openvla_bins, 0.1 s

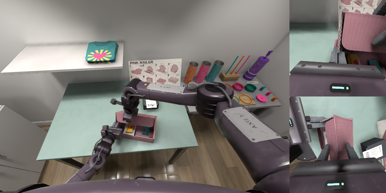R -95 120 737, -15 47 87, 19 -85 49, 48. L -174 160 788, 16 -51 85, 99 13 -11, 2. Base. Camera 834, 0 -62 -78

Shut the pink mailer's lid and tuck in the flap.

128 128 128 128 128 128 105 128 128 128 128 127 128 52 128 128 128
